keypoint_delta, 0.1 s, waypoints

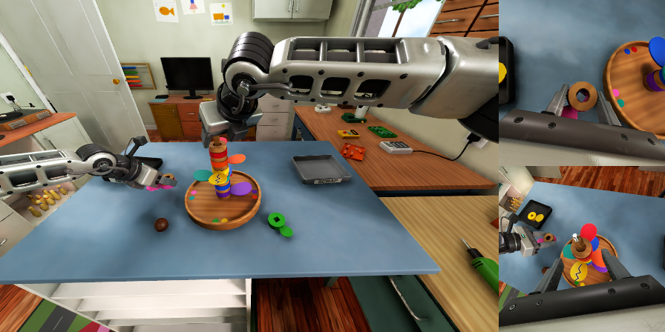R -68 186 370, -33 77 55, 85 0 52, 71. L -279 373 430, 33 77 55, 86 0 -52, 49. Base. Head 8 36. Camera 430, 0 59 81, 100 0 0

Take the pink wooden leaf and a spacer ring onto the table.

R499503502504500502496500498 L500505500493500504507500496 E500499
